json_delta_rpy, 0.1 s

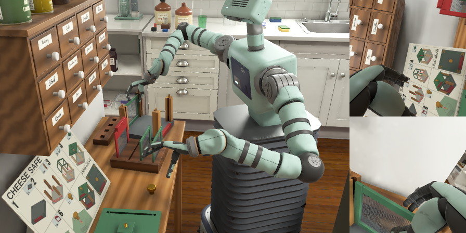R 524 -295 878, 28 34 -90, 84 -54 6, 39, tips 12 14 105, 17 65 105, 3 65 105. L 543 350 939, 69 16 -71, -64 58 -50, 81, tips 13 10 103, 18 -89 104, 3 -90 105. Base. Camera 712 1263 1583, -22 -86 -45, -97 24 0

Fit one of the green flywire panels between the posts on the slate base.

{"right": {"position": {"x": -4.8, "y": -6.7, "z": 1.2}, "rotation": {"roll": -0.4, "pitch": 0.8, "yaw": -0.2}, "grip": 0.52}}
